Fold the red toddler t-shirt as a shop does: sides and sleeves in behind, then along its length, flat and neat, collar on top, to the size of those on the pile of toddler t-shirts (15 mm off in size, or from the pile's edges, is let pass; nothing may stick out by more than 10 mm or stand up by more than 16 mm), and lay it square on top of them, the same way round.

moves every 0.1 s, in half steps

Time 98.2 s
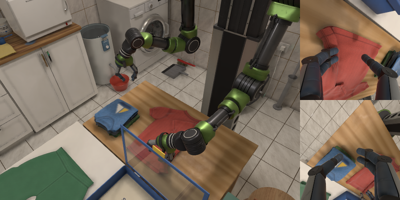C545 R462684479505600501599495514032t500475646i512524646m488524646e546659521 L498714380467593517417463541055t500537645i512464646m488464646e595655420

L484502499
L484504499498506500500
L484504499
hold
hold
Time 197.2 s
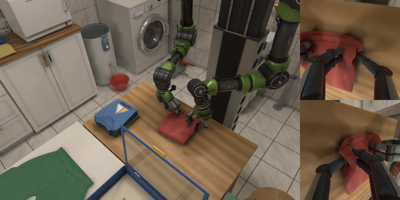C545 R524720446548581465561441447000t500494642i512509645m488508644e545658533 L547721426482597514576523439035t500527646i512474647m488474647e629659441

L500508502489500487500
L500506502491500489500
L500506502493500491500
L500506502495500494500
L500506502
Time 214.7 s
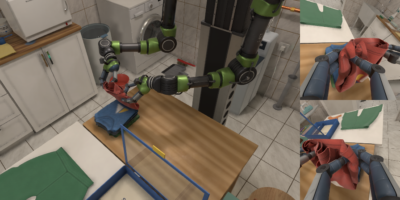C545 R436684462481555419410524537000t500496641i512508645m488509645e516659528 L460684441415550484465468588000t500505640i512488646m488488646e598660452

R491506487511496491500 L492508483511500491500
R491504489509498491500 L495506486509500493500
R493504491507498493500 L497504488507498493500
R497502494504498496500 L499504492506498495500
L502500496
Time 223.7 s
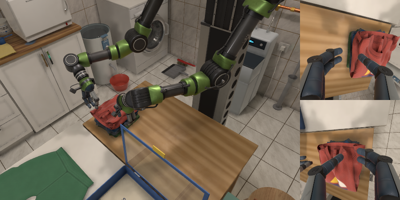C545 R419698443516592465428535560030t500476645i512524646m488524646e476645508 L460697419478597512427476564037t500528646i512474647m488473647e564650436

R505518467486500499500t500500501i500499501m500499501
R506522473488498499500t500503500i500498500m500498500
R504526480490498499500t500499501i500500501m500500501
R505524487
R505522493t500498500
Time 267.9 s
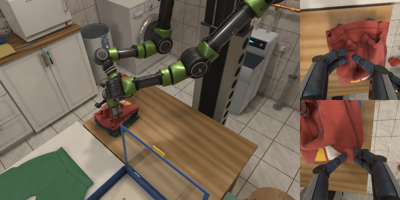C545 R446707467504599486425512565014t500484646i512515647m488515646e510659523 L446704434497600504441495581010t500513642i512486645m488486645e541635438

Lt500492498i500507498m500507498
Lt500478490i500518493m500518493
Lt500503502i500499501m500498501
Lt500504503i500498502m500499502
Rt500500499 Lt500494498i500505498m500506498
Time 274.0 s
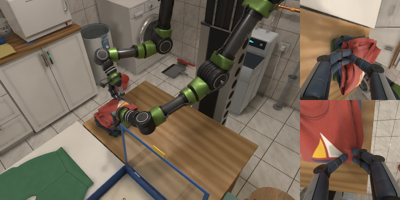C545 R446707467504599486425512565009t500486645i512512646m488512646e509659523 L449706420450579536441439553000t500505641i512495643m488494644e560646430

hold
Rt500499500i500501500m500501500
Rt500498500i500502500m500502500
Rt500497501i500504501m500504501
Rt500497501m500504501
Rt500496501i500505501m500505501
R502496502t500496501i500504500m500505501
Rt500494500i500505499m500507500
R500494502
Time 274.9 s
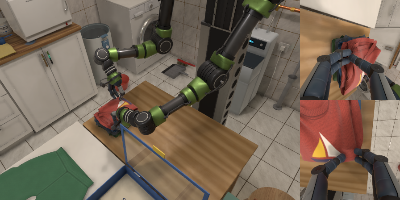C545 R446706467504599486425512565022t500480646i512518646m488519647e510659523 L449706420450579536441439553000t500505641i512495643m488494644e560646430

R500494502t500493500i500505500m500506500
R500490500m500502500
R500486502t500496500i500505501m500503500
R498478502t500499500i500503500 L502498502498500498500
R496474502t500499500i500503500m500503500 L500496502
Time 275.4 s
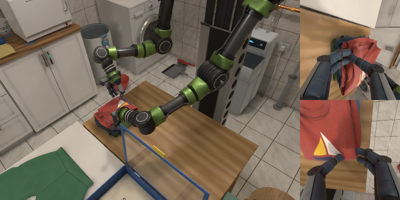C545 R446704467504599486425512565033t500474646i512524647m488524647e509658523 L449706420451579536441439553000t500504641i512495643m488494644e560646430

R492470501 L500496502498500496500
R488470497498500500500i500502500 L498496502498500496500
R477468490496500500500 L498494504495498494500
R468468485496500498500 L496494504493498493500
R464468479496500498500 L496494504493500493500
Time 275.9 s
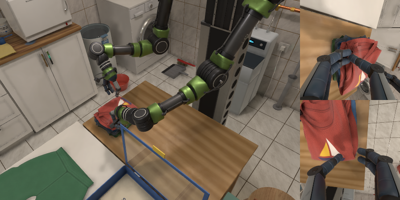C545 R441697465504599484425514565035t500473646i512526647m488526647e505658521 L448706421454582533438444555000t500504641i512495643m488494644e559646431

R464472477496500498500 L496494504493500493500
R466480475496500498500 L496496504493500493500
R465484473496500498500 L496496504493500493500
R467488471496500496500 L498496504493500493500
R469488471 L498496504493500495500
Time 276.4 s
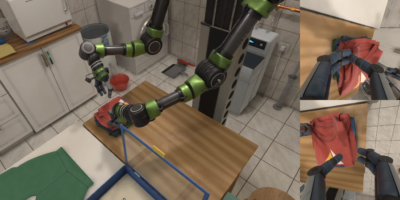C545 R432693459506598481425518564035t500473646i512526647m488526647e495655517 L447705421459587529435450557000t500504641i512495643m488494644e558645431

R471490471498498498500 L498496502495498494500
R471492471498498498500 L498496502495498494500
R471494471498500498500 L498496502495500494500
R473494470498500498500 L500498502496500496500
R475494472498500498500 L500498502496500496500
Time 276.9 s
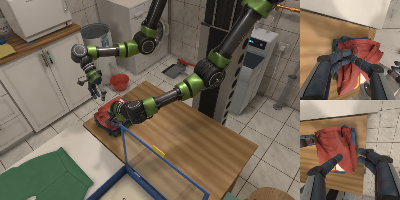C545 R426692453509597479425520564035t500473646i512526647m488526647e487651512 L446705422462589525433455559000t500504641i512495643m488494644e556645432

R480496476
R489496487498500500500
hold
R502498500
hold
hold
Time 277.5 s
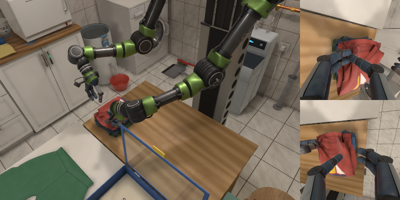C545 R423692450509597478425521563035t500473646i512526647m488526647e483649510 L446705422463590524432456559000t500504641i512495643m488494644e556645432

R505502491502500502500
R506504483507500505500
R508506477509502507500 L502498500
R508506477509502507500
R508508477507502507500
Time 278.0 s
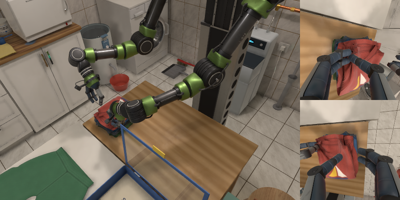C545 R424693446505598483425515565035t500473646i512526647m488526647e484649508 L446705422463590524432456559000t500504641i512495643m488494644e556645432

R508510479507500507500
R506514481507500507500
R505516486507500505500
R503520488507500505500
R503522488505500506500 L502498502
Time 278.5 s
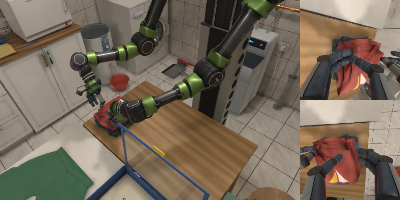C545 R424697443501599488425508565035t500473646i512526647m488526647e485649506 L446705422463590524432456559000t500504641i512495643m488494644e556645432

R501524492505502506500
R501522494 L500498502500500498500
R498520498 L498498504498500496500
R494516503 L497496506495500494500
R491512507 L495496507493500493500
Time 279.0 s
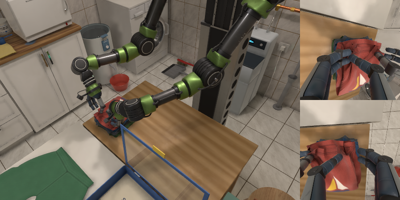C545 R423702442499599490425506566035t500473646i512526647m488526647e485648505 L445705423465591523431459560000t500504641i512495643m488494644e555644433

R491510509 L493496507491498491500
R489510509 L491496507491498489500
R489508509 L491498507491498489500
R489508507 L493498507491500491500
R491506507 L494500505491500491500
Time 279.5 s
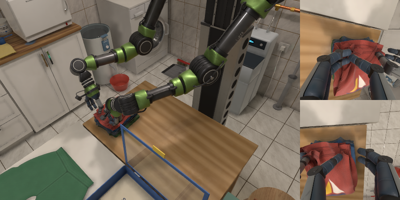C545 R420705444499599490425506566035t500473646i512526647m488526647e483648505 L443705424473595516428468562000t500504641i512495643m488494644e551642434

R495504507 L496498504493500493500
R495504507 L500500504495500494500
R496504504 L502500502496500496500
R496502502 L502500500496500496500
R500500502
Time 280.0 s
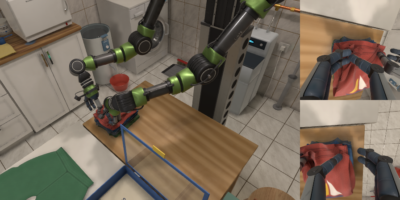C545 R419706445499599490425506566035t500473646i512526647m488526647e482647505 L442705424477596513427474563000t500504641i512495643m488494644e549641434

hold
hold
L508498497500500498500
R502498500 L510498495497498494500
L513498493495498492500
L512496495495500492500
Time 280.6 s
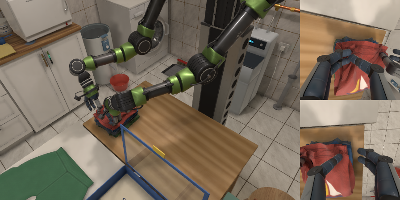C545 R419706445499599490425506566035t500473646i512526647m488526647e481647505 L443705423479597511425477563000t500504641i512495643m488494644e549640434

L512498495495500492500
L510498495497500492500
L508498497495500492500
L506498497t500483490i500514493m500516492
L506498497496502496500t500488494i500510496m500512495
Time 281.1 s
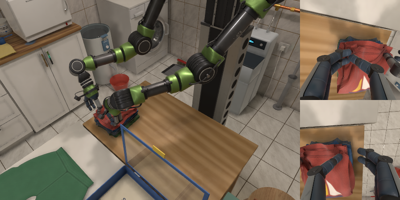C545 R418706445499599490425506566035t500473646i512526647m488526647e481647505 L445705422485599508424483563000t500505641i512495643m488494644e548640434

L508498497498502496500t500489495i500509497m500510496
L508500497498502496500t500494498i500505499m500506498
L508500495t500504502i500496502m500497501
L510500495498502498500t500512504i500490503m500491502
L510498495498500498500i500490502m500491502
